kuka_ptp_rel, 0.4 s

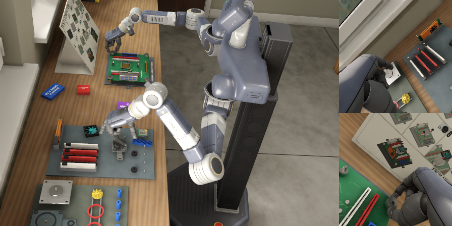R joints 65 82 -89 67 90 -51 -13, 595 -418 41, 0 0 -100, 98 21 0, 8, tips 12 29 124, 16 60 125, 7 46 62, -10 43 55, -22 42 50. L joints 80 84 -47 102 80 -97 15, 431 395 251, 1 1 -100, -100 0 -1, 72, tips 15 13 123, 15 -106 123, 6 -43 74, -10 -40 66, -21 -39 59. Torso joints 461. Base. Camera 286 1436 1293, -2 -75 -66, -99 -8 11

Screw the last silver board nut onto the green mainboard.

R: PTP_REL {A1 0.25, A2 1.64, A3 -2.90, A4 2.46, A5 -3.90, A6 2.36, A7 10.71}
R: GRIP(0.0)
R: SET_thumb({thumb_x 1.9, thumb_y 0.5, thumb_z -0.1})
R: SET_index({index_x 0.0, index_y 0.0, index_z 1.0})
L: PTP_REL {A1 0.01, A2 -0.10, A3 -0.09, A4 0.07, A5 -0.08, A6 0.06, A7 0.00}
L: GRIP(72.2)
